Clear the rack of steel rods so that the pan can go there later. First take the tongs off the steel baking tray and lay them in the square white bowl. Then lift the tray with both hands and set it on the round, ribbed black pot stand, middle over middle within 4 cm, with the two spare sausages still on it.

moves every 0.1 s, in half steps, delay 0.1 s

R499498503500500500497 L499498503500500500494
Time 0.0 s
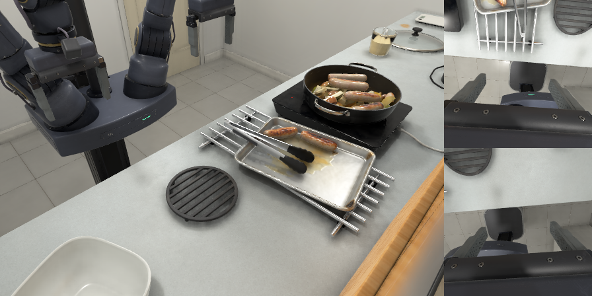C540 R427591383500600500429500430110e357525416 L495583442500600500429500430110e467524516

R509502507 L508504505497498499500
R527506515499498498491 L523514508494496496481
R550512524497496497500 L541526517488494492500
R569518534497494497493 L558536523483492489484
R585522542497492497500 L573544528480490486500
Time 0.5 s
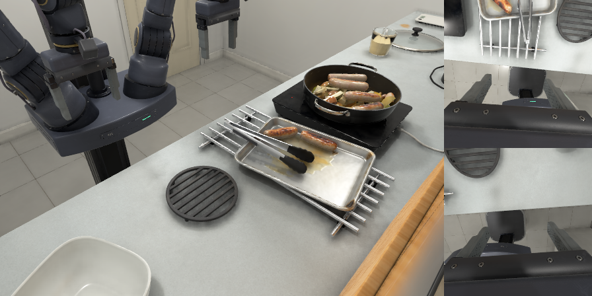C540 R435593386501600499430500428095e360525414 L501587444504600494431498427084e467524518

R590524545497492497493 L579546528477490485485
R592524544498492494500 L580548529477488485500
R592524544498492494493 L580548529477488485484
R594524545496492495500 L580548529476488483500
R594526545496492495494 L582548531476488483487
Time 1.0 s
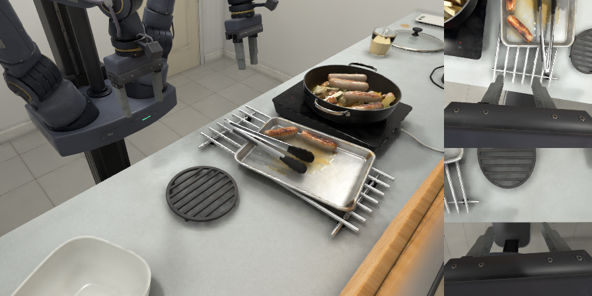C540 R462600398504600496436500423080e383528409 L525601452519594474439490421048e466525526

R594526545495492493500 L579544528477488485500
R594526543497494493494 L572542526480488486494
R592526544498494494500 L560534522482490487500
R589526543497492497495 L542524516488494490500
R592528544496492495500 L525512510493496494500
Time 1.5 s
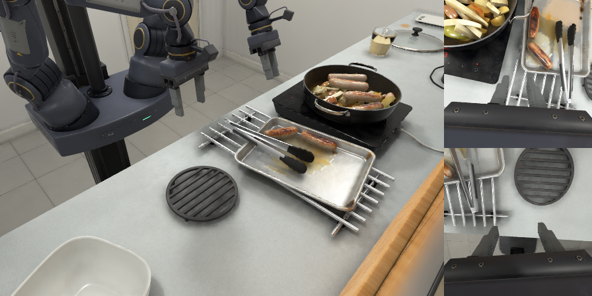C540 R488608409508599494442500419063e405535411 L543612458532586461445483418030e469526525

R591532542498494494497
R586534540499496496500 L498498501
R582538539499496496500 L496498500
R569536534
R550528524
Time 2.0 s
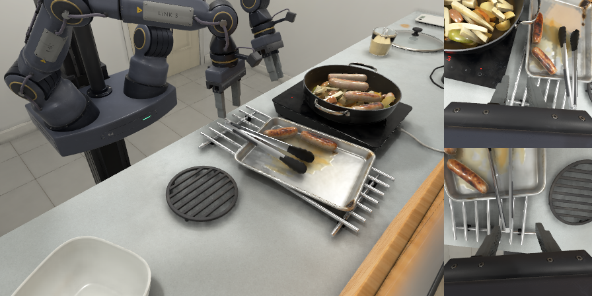C540 R509616419511599493445500417060e423546417 L544612458533585460445483418030e469526525

R531518514
hold
hold
R496498500
hold
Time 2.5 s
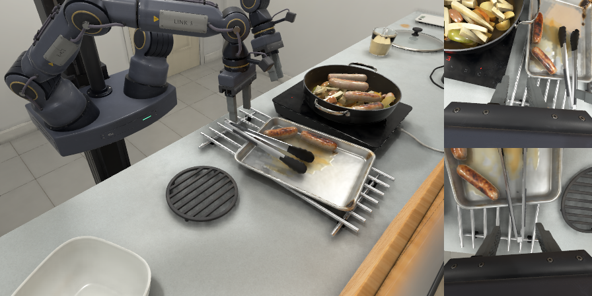C540 R515620422511599492445500417060e430551420 L544612458533585460445483418030e469526525

hold
hold
R496496500 L494496500
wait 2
L497498499
hold
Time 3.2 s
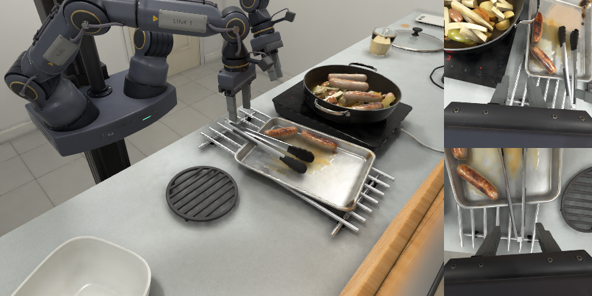C540 R515620422511599492445500417060e430551420 L544612458533585460445483418030e469526525

R497502499
R499516498
R501536497
R503554497500502500500
R503562497
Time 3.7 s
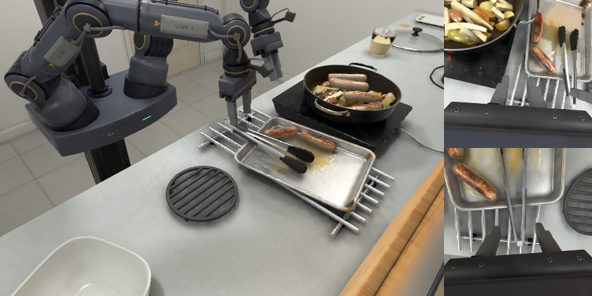C540 R515627421511599492444500417060e432554419 L544612458533585460445483418030e469526525

R503552497
R501540497
R499518498
hold
R496498501
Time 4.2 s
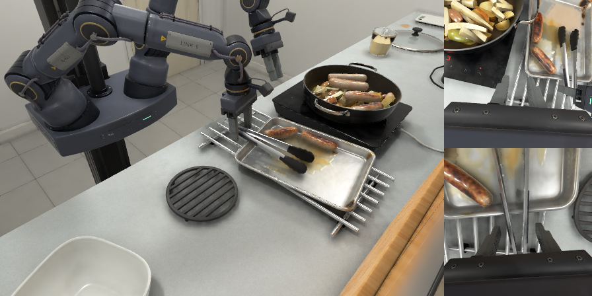C540 R516635420511599492444500417060e434557419 L544612458533585460445483418030e469526525

R496498501500500500460
R498498501500500500460
R498498501500500500460
R498498501500500500460
R496498500499500498461
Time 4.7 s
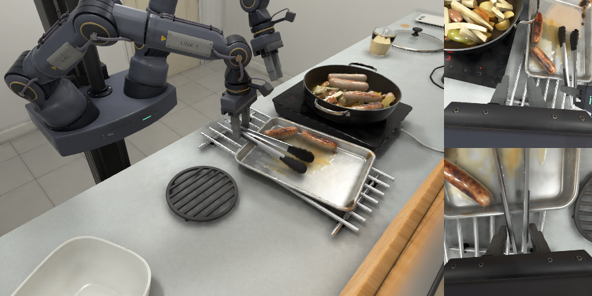C540 R516635421511599492444500417032e434557419 L544612458533585460445483418030e469526525

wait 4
R498498501
hold
hold
R497494499500500500500
R497478499
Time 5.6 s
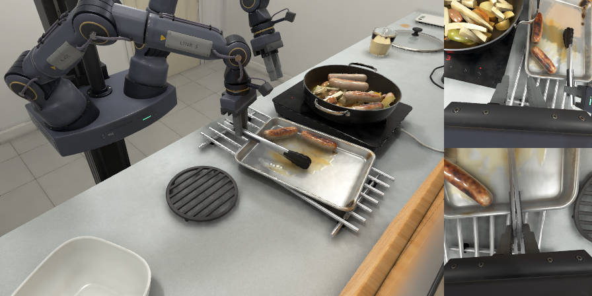C540 R516635421511599492444500417017e434556419 L544612458533585460445483418030e469526525

R497456499
R494426496499502498500e486482497
R487410488
R467414465500506500500
R446430444500510500500
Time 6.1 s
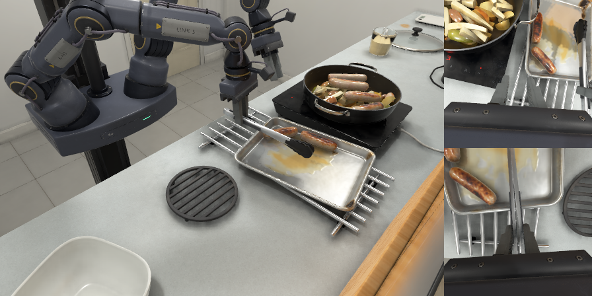C540 R515620419511599492443500418017e429551418 L544612458533585460445483418030e469526525

R431460426500514500500
R424480418500516500500
R421494417500516500500
R421496417500516500500
R422498419500514500500
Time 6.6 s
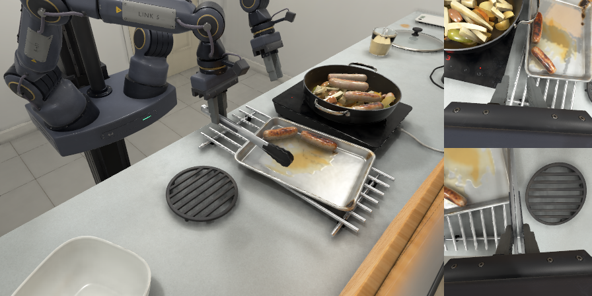C540 R498613401510599491434500425017e415542410 L544612458533586460445483418030e469526525

R422498419500514500500
R422496419500516500500
R424496418498516501500
R423496416498516501500
R424496420500514500500
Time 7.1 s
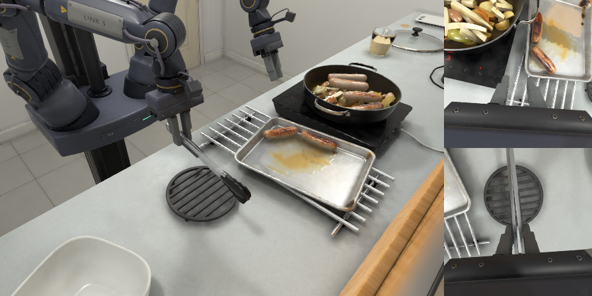C540 R476612377508599490423500436017e396536402 L544612458533585460445483418030e469526525

R422496419500514500500
R422496419500516500500
R422498419500516500500
R424498418500514500500e462504480
R423496416498516501500e464506479
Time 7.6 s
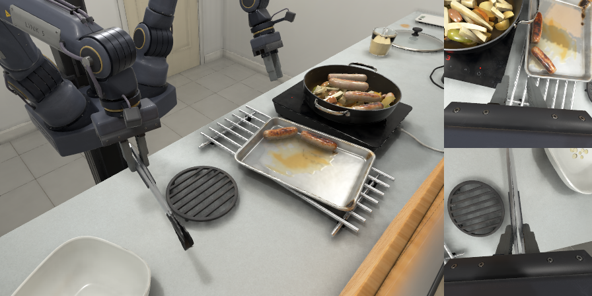C540 R458612358507599490416501446017e386534399 L544612458533585460445483418030e469526525

R424496420498516501500
R425496422498514501500
R429496427500514500500
R442496439500512500500
R457498454497508499500
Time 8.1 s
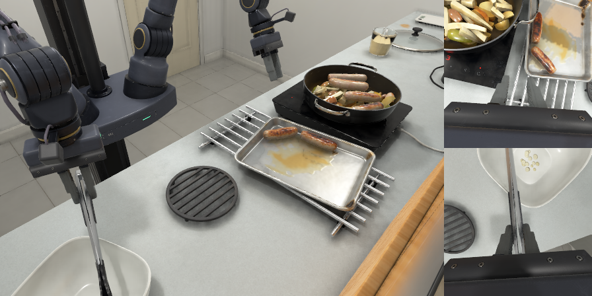C540 R436612335505599490409500459017e377536394 L543612458533585460445483418030e469526525

R476498477497504499500
R491498493
hold
hold
hold
hold
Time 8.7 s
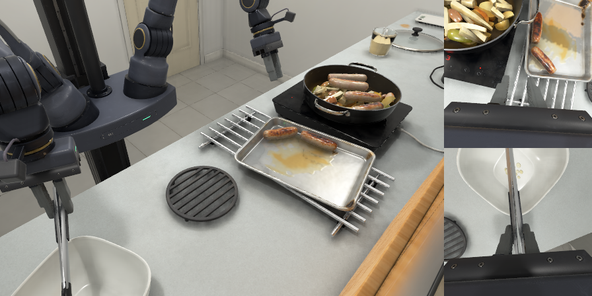C540 R432612331505599489408500461017e376537393 L543612458533585460445483418030e469526525

R500498504
R501498504
hold
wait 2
R499508503505500502500
R499520503510500505500
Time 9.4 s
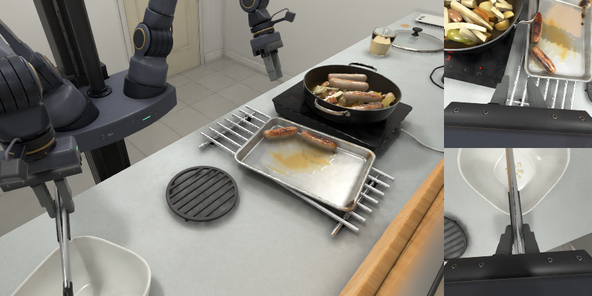C540 R433612331505599489408500461017e377537392 L543612458533585460445483418030e469526525

R498534501516502507500
R498538501521502509500
R501540502523500508500
R501540502521500509500
R499534503516502509500
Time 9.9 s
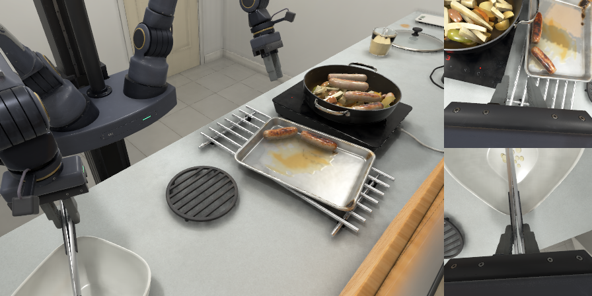C540 R433620331498600505408500462017e383544386 L544612458533585460445483418030e469526525

R498524501513500506538
R498512501507500502500
hold
hold
hold
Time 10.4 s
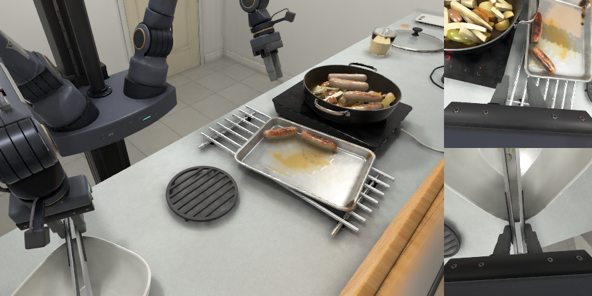C540 R433626331494599516407500462032e387550381 L543612458533585460445483418030e469526525

hold
hold
R499498503
hold
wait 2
R498478501
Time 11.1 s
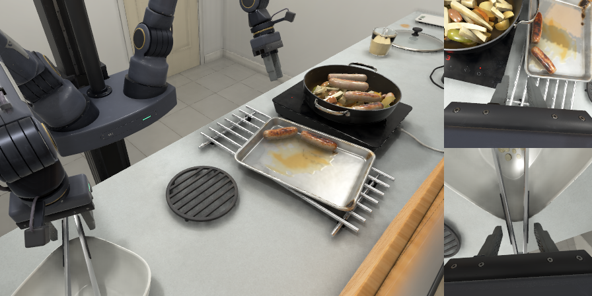C540 R433626331494599515407500462055e387550381 L544612458533585460445483418030e469526525

R501454502
R508428505497498499500
R524420512496496495497
R556444523491492488500
R586478535487488482500
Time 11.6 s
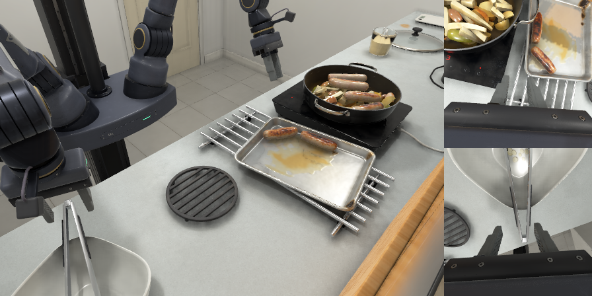C540 R439611333498599511409503460055e388546385 L543612458533585460445483418030e469526525

R600504543483484479500
R604512543481484477492
R604514543481484477500
R604514543483484477500
R604512543483484477500
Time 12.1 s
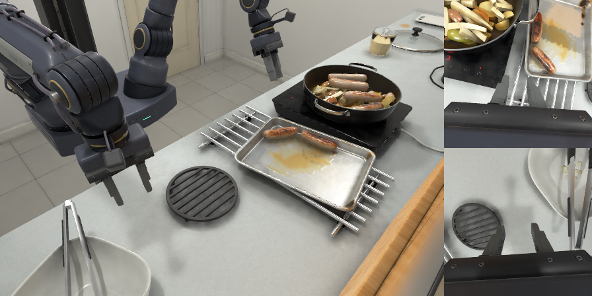C540 R467614344516599496417512446045e393543390 L544612458533586460445483418030e469526525

R604514543483484477495
R604512543481486477500
R604512542481486477497
R603512544483484477500
R605514545483484477497e544518509
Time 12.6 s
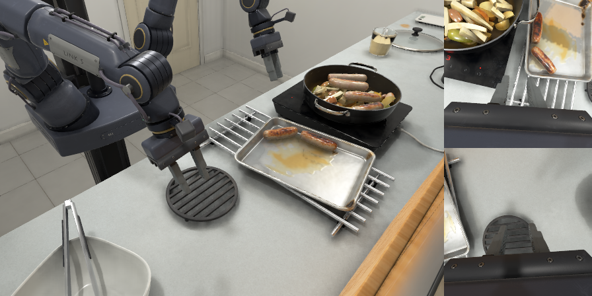C540 R495618355537592484428517432037e403545394 L544612458533585460445483418030e469526525

R604512543483484477500e547522512
R604512543483486477500e554526518 L497502499
R603516544483486479500 L501512485
R600520543484488480496 L504526471
R597528540487490483500 L508546454
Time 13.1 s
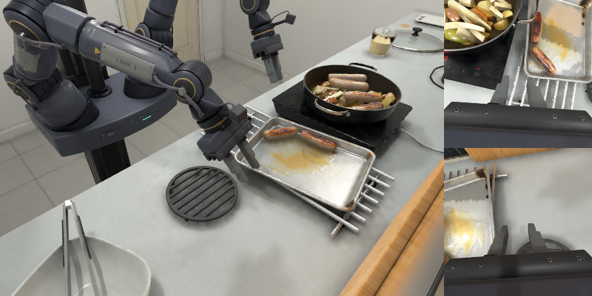C540 R523622367555580477441518421030e418552399 L544615455533586460445483418030e471527522

R590532538489492489500 L510558447
R570530531493496494500 L510556453
R547526523 L505546468
R521514511499500498500 L499524485
R505504502 L496508495
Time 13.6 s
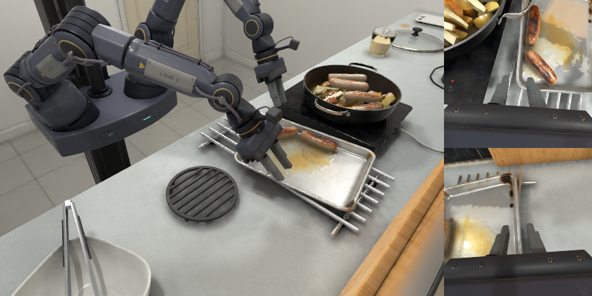C540 R540629374560576476445517418030e431562404 L547628445533586460445483418030e480530511

hold
hold
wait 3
R495498498
hold
hold
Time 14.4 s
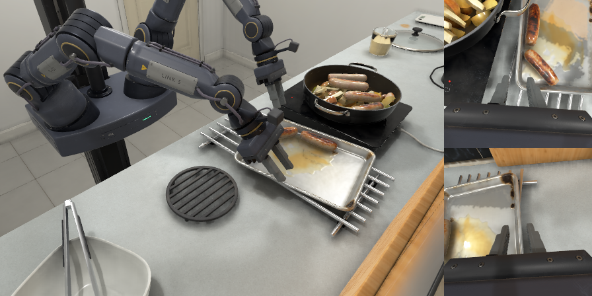C540 R540629373560576476445517418030e431562404 L546628445533585460445483418030e480530511

hold
R507510497 L503512492
R518524491 L509528486
R527538487 L516542479
R531540486 L517544478
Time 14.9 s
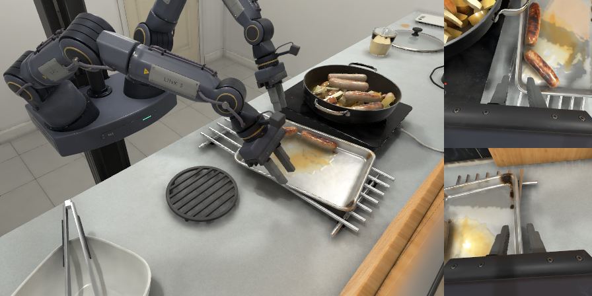C540 R542632372560576476445517418030e433566404 L548631444533586460445483418030e483532509

R528536489499500498500 L514540480
R520528490 L509530484
R509514496 L503516490
R501504497
L498498501
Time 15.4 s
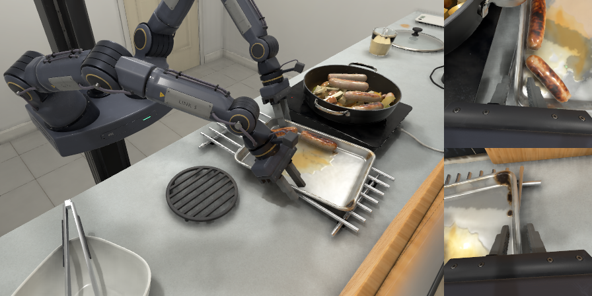C540 R549640369561576475445517418030e439578404 L551641439533586460445483418030e489537502

R496498501500500500470 L498498501497500499470
hold
L496498501500500500500
hold
hold
